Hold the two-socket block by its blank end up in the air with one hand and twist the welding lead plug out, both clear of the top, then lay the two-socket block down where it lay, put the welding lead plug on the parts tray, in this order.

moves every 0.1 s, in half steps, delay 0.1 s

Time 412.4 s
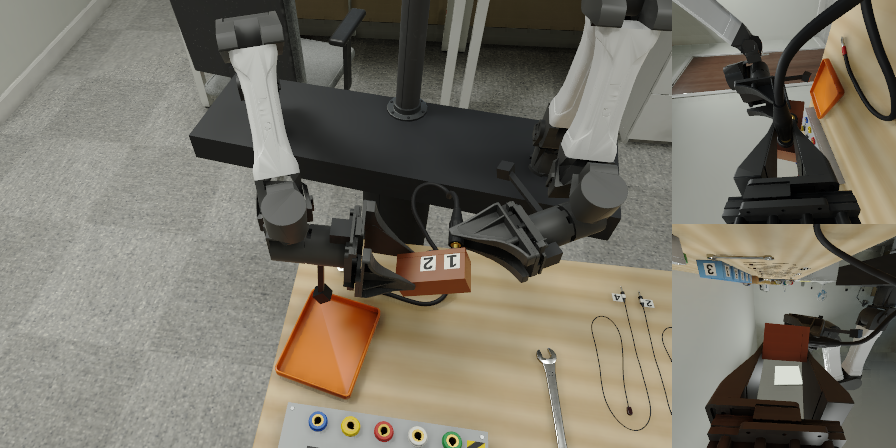C551 R524651354599504488513494599050 L537647368405512472515599494021

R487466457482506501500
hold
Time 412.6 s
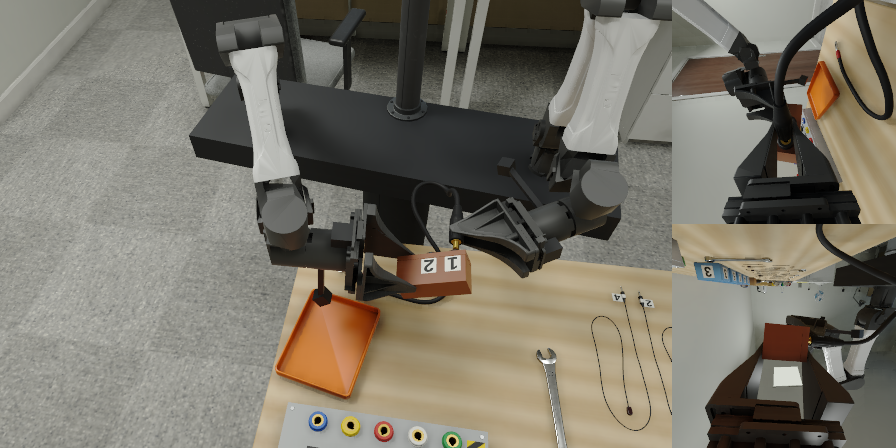C551 R523651352599505488512494599050 L537647370405515472517598494021

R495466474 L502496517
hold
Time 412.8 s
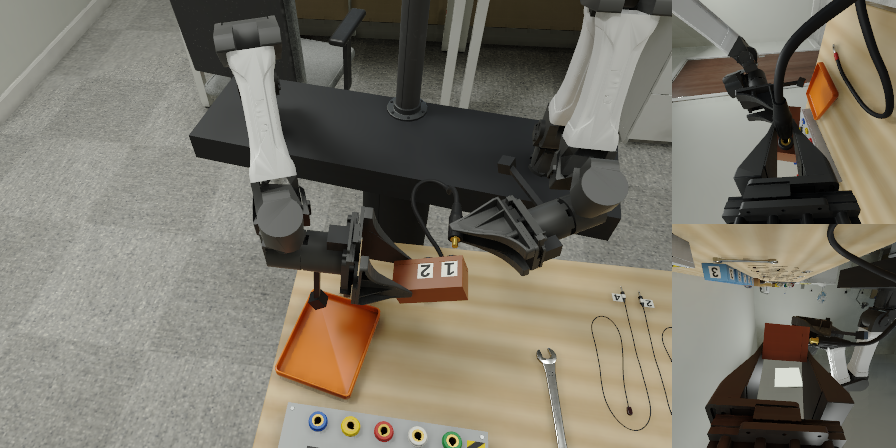C551 R522651351599506486514495599050 L537647371405515473517598494021

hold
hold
